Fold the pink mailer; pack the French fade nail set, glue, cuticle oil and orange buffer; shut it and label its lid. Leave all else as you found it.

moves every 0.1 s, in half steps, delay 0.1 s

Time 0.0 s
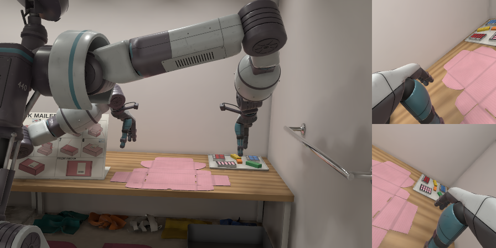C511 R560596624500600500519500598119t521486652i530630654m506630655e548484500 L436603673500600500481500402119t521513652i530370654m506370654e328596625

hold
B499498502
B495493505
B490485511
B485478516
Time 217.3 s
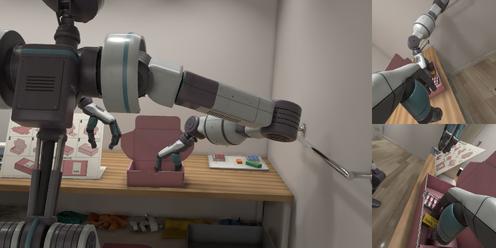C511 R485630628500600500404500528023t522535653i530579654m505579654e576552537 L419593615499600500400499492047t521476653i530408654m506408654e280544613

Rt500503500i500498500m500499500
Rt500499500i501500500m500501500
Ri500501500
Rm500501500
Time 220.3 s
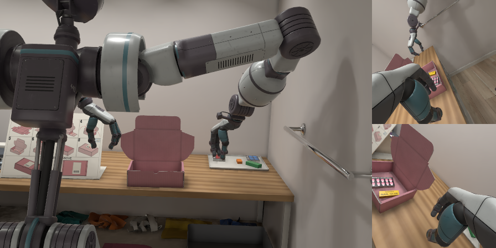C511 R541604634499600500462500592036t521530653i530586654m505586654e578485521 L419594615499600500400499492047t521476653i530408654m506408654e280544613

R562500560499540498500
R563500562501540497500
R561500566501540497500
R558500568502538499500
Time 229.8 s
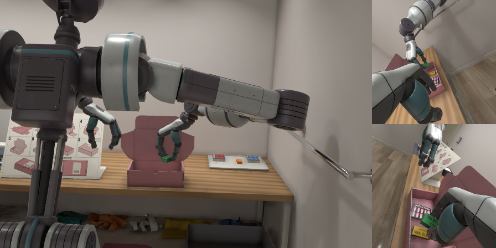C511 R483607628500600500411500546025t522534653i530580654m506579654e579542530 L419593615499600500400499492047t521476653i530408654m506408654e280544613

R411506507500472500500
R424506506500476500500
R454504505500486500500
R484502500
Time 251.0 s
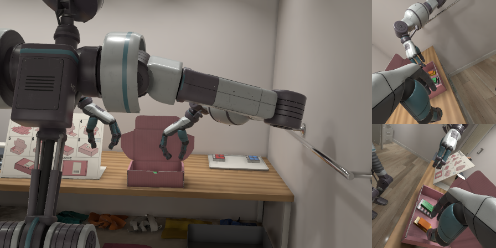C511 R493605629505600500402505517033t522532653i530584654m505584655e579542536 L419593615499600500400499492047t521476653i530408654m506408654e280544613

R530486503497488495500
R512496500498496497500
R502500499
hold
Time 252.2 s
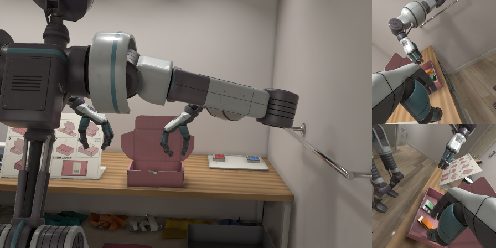C511 R492601625510599499401510508033t522532653i530584654m505584655e570541532 L410594611499600500400499492047t521476653i530408654m506408654e271544609

B482535501
B482535500
B483534500
B484532500
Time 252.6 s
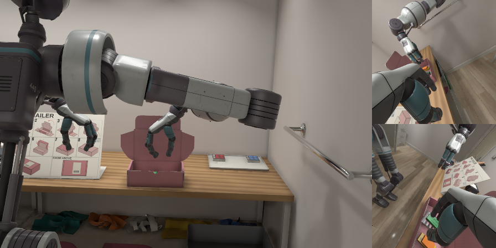C511 R476601618510599499401511508033t522532653i530584654m505584655e555541526 L395594604499600500400499492047t521476653i530408654m506408654e256544601

B486528500
B489523500
B491517500
B494511500
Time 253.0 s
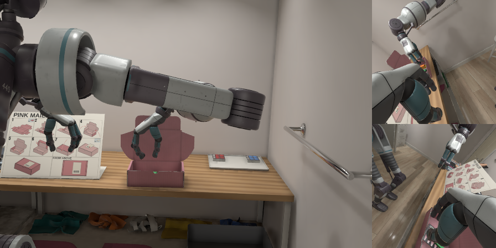C511 R464601612511599499401511508033t522532653i530584654m505584655e542541520 L382593598500600500400500492047t521476653i530408654m506408654e243544595

hold
hold
hold
hold
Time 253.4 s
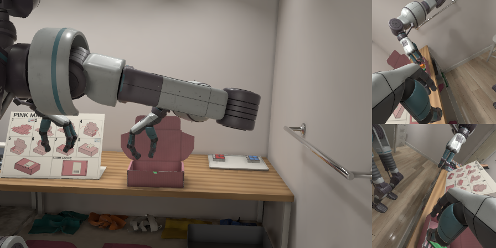C511 R461601611511599499401511508033t522532653i530584654m505584655e540541518 L380593596500600500400500492047t521476653i530408654m506408654e240544594

hold
hold
hold
hold
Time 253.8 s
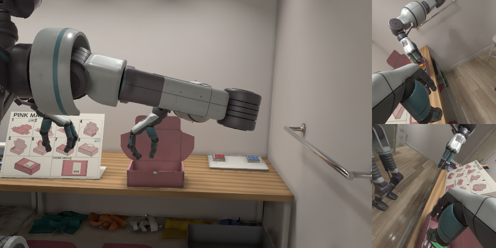C511 R461601611510599499401511508033t522532653i530584654m505584655e540541518 L380593596499600500400499492047t521476653i530408654m506408654e241544594

hold
R533500513t500496500i500504500m500504500 L530490519500504500500
R566500523t500492500i500508500m500508500 L559480536500510500500
R590502532 L581474549500512500500
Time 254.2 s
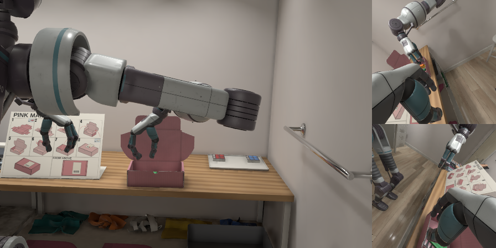C511 R463601612511599499401511507034t522531653i530585654m505585655e540540518 L382593598500600500400500493047t521476653i530408654m506408654e243544596

R597504537 L587474555500512500500
R600500538i500501500 L588472557500512500500e589484558
R596500535 L587472555500514500500e591480555
R595504534 L587472555502514499500e592484547
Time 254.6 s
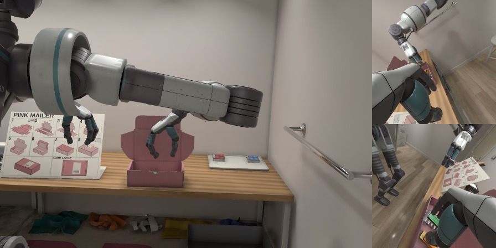C511 R483602619510600499401510507048t522524653i530592654m505592655e540538517 L400587609499600500400499502047t521476653i530408654m506408654e261542609

R591516531 L587472555501514497500e590488541
R567548525 L589472554501512497500e592488536
R537582515 L589472554502512499500e594488532
R515596505 L587472555502514499500e596486528
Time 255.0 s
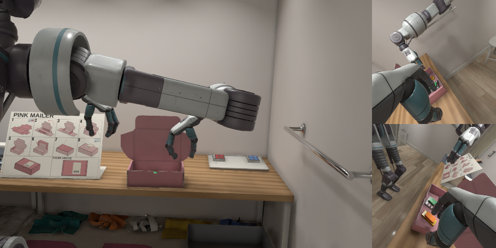C511 R501606626509600499401510507048t522524653i530592654m505592655e539542520 L418581620500600499401500512047t521476653i530408654m506408654e281539618

R503590501 L583472555501516497500e593488523
R497574499 L570476554501522495500
R497560499502500499500 L553482550505528492500
R500550500 L528490542505532490500
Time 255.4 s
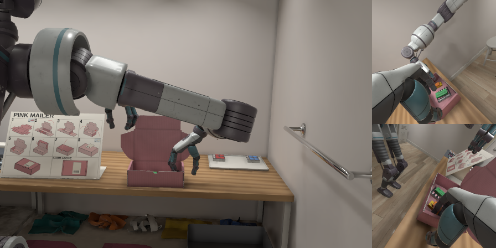C511 R503625626510599498401510507048t522524653i530592654m505592655e537550521 L436576632501600500403501525047t521476653i530408654m506408654e301537623

R499544498 L511494533504534488500
R497528499 L503498531504534488500
L503498531504534488500
L505502532505534490500
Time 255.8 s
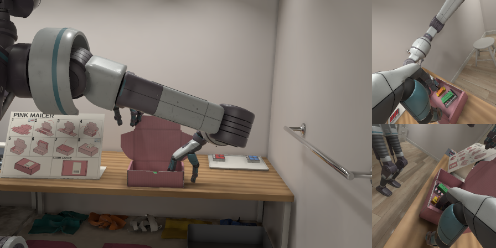C511 R503631626509600499401509508046t522524653i530589654m505590654e536554521 L440574639509600502413507548047t521476653i530408654m506408654e309541623

Ri500504502m501503501 L506500534504534491500e531504500
Ri500505502 L504500530502530492500e532498502
Ri500506502m500504501 L505498523503524493500
Rm500503501 L504500514502514496500
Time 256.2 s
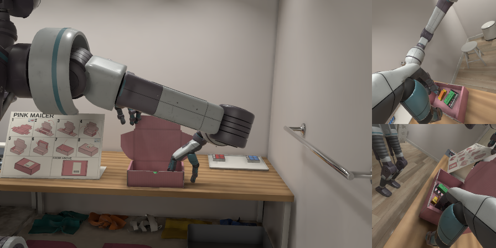C511 R502631626508600499401508508046t522524653i530589654m506591654e536554521 L441573646518598501428513568047t521476653i530408654m506408654e315543623

Ri500507502
Rm500503501
Ri500508502
hold
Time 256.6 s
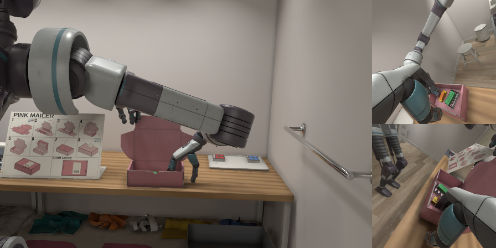C511 R503631626508600499401508508046t522524653i530589654m506592654e536554521 L441573647520598500432513573047t521476653i530408654m506408654e317543623

Ri500509501
L503504505
Ri500510501 L504504507
Ri500510501
Ri500511501m499502500
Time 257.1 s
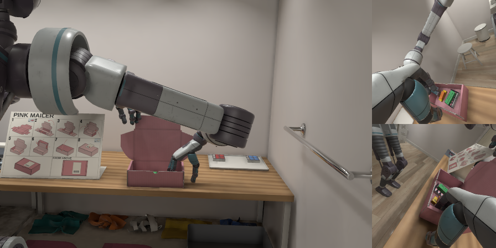C511 R503631626508600499401508507047t522524653i530589654m506593654e536554521 L441573647519598501432513572047t521476653i530408654m506408654e317543623

hold
Rm499501501
Ri500511501 L502504503
L502530503
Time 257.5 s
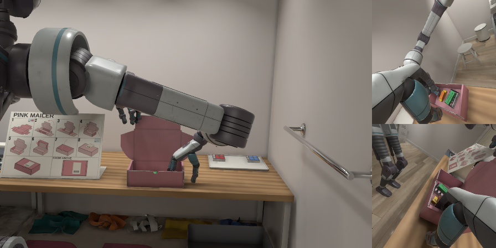C511 R503631626508600499401508507048t522524653i530590654m506593654e536554521 L441573647519598501432513572047t521476653i530408654m506408654e318543623

Ri500512502m500500501 L503564505
L503584505500498500500e497540490
L503582505500494500500e492536491
Ri500513502 L504554502497482499500
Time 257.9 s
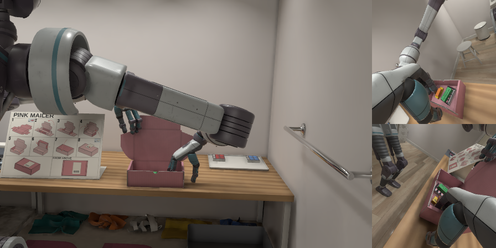C511 R503631626508600499401508507048t522524653i530590654m506593654e536554521 L441586648519598501431513572047t521476653i530408654m506408654e318548622

Rm500499501 L504524500495470499500
L504502500493464500500
Ri500514501 L504500500493462500500
L507500496495460499500
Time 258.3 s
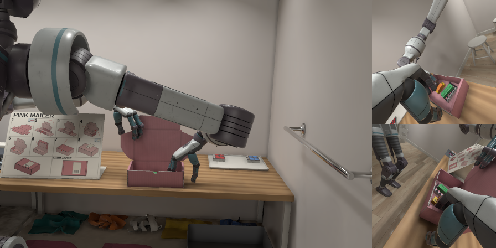C511 R503631626508600500401508507047t522524653i530590655m506593655e536554521 L442591647519598501418515555047t521476653i530408654m506408654e312553620

Ri500515501m500499500 L508502493495460499500e458498497
L511500491493462497500e466494497
Rm500498500 L512502493492462498500e471494499
Ri500516501 L514502492492462498500
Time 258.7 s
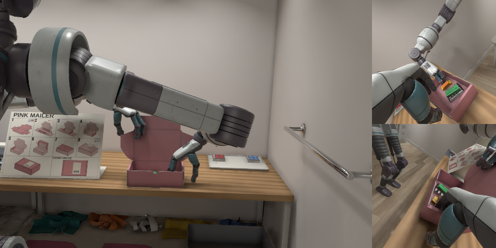C511 R503631626509600500401509507048t522524653i530590655m506593655e536554521 L443590645519598502406518528049t520478653i530408654m506409654e305553620

L515502491493460497500t502497500m499499500
L518502491495460499500t503496500
Ri500516501 L522504489493462500500
Ri500516501 L529504490493462500500t503495500m499498500
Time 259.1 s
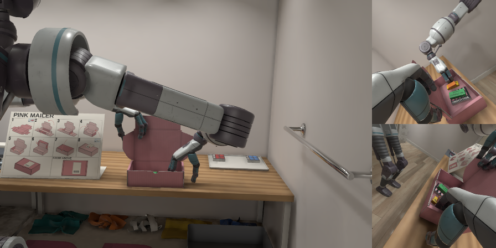C511 R503631626509600499401509507047t522524653i530591655m506591655e536554521 L446590643519598503402519500049t520478653i530408654m506409654e300551620

Ri501516501 L537504492495464499500
Ri501517501 L549504496t504496500e538500505
L560504499500498500500e554496507
Rm500501500 L557504505503514501500e554492507
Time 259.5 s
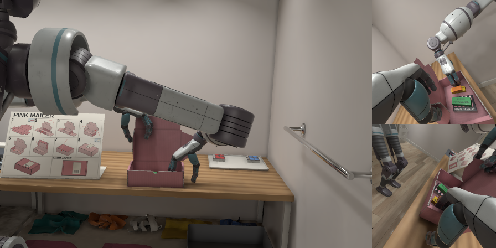C511 R503631626509600499401509507047t522524653i530591654m506591655e536554521 L454590641519598503404520481048t521476653i530408654m505408654e304551620

Ri500517501 L546504510507528500500
L531504516510536501500m501500500
L521506520510538501500t500496499m501501500
L516508523510536501500
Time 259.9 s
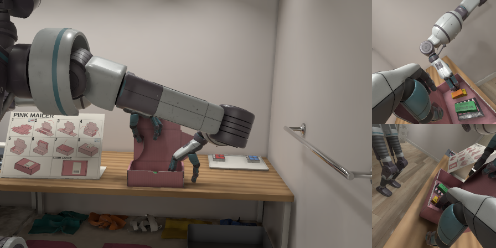C511 R503631626509600499401509507048t522524653i530592654m506592655e536554521 L462591643519598505402519502047t524476654i530408654m506407654e315550621

L513510525511536503500t499497499
L511514530513536502500t498498500
L507518538511534503500t497499500
L503524547507524503500
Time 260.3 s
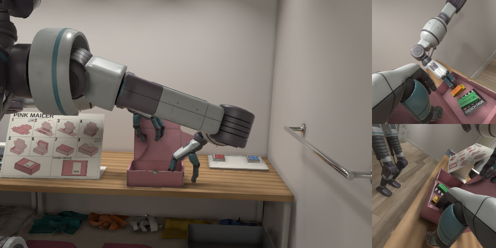C511 R503631626509600499401509507048t522524653i530592654m506592655e536554521 L465592648520598508406517529044t524473653i530408654m506408654e322551621

L501526556502514503500t496501500e537500496
L500522542500506500500t496502500e524500497
L501512521500502500500t496503500
Ri500513502 Lt496504500
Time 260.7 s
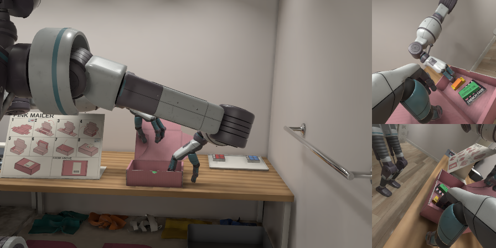C511 R503631627508600499401508507049t522524653i530594654m506592655e536554521 L465596656520598508409515538043t523472653i530408654m506408654e330551620

Lt496505500
Ri501512502 Lt496505501
Ri501512501 L499496494493494500500t496506501
L498484480486488499500t496506501
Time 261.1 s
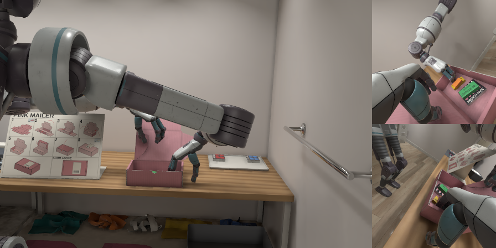C511 R503630626508600499401508508049t522524653i530594655m506592655e536554521 L465596656519598507409515538045t521473653i530408654m506408654e330551620

Ri501511500 L496476470483480499500
L494474464483474499500
L490478468486470499500t499502500
Ri500511501 L488480477490470499500e454480509
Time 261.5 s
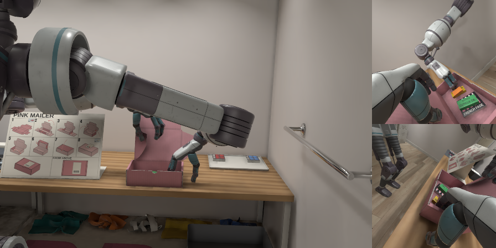C511 R503631627508600499401508508049t522524653i530593654m506592655e536554521 L463591649520598499404519521050t519478654i530408654m506408654e324551621

Ri500510501 L485476486491470501500t500500499
L479468489488472500500t501498499
L471452494484480500500t501498500
L462440499484490500500t501498500
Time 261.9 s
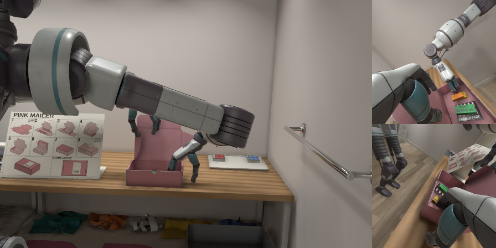C511 R503631627508600499401508508049t522524653i530593654m506592655e536554521 L459584645520598496402520498049t520478653i530408654m506408654e314546622

Ri501509502 L467436504488504500500t501498500
L479448504495514499500e490480503
L492468502499514498500t501499500
R501524497i500509501
